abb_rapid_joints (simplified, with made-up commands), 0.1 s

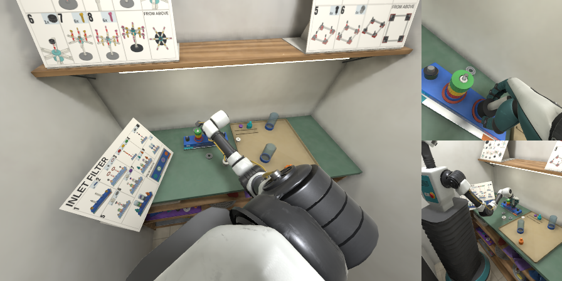R joints 15 23 86 5 -68 28, 515 -428 81, 0 0 -100, 88 -47 0, 35, tips 15 17 124, 24 68 126, 7 67 126, -10 40 66, -21 39 60. Torso joints 442. Base. Head -38 50. Camera 53 -52 720, 50 -39 -77, -62 -79 0
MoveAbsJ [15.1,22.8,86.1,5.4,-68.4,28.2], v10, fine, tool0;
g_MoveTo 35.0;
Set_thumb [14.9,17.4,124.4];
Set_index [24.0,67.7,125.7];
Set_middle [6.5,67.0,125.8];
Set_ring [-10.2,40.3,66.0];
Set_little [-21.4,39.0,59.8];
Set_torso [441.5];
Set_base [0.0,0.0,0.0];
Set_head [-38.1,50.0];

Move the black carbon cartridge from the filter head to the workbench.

MoveAbsJ [15.1,22.9,86.4,5.4,-68.6,28.3], v20, fine, tool0;
g_MoveTo 19.0;
Set_thumb [15.6,25.8,123.7];
Set_index [23.3,61.9,124.8];
Set_middle [6.6,63.8,124.2];
Set_ring [-10.2,40.3,63.0];
Set_little [-20.4,39.0,56.8];
Set_base [-0.1,-0.1,0.0];
